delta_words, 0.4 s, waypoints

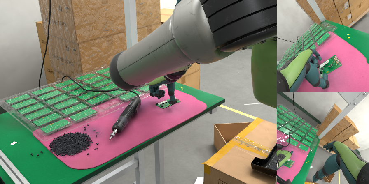R 168 231 1138, 0 100 0, -58 0 81, 96, tips 15 -12 123, 21 106 124, 4 106 125, -13 107 122, -28 104 102. L 73 517 1048, 0 100 1, 60 0 -80, 33, tips 16 -14 109, 16 -80 110, 6 -44 74, -10 -40 66, -22 -39 60. Camera 531, -2 41 91, 100 5 0

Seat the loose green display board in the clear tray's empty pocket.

R right 0 L down 11 open 1t500500500i500500500m500500500r500500500l500500500
